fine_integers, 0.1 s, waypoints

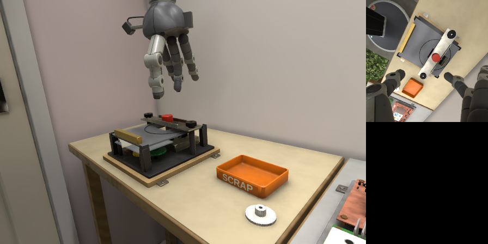R 547 -59 987, -1 -1 -100, 96 28 -1, 96, tips 0 -67 176, 30 123 158, 0 53 178, -30 123 158. Camera 138 -383 1028, 79 56 -25, 57 -82 -7
54658,-5919,98702,-18887,-25098,135,9631,0,-6659,17629,3034,12338,15825,0,5303,17809,-3034,12339,15825

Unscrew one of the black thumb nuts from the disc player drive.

55883,-2348,98870,-22862,-21523,-16,7797,0,-5757,17629,3034,12502,15710,0,4102,17808,-3034,12502,15710
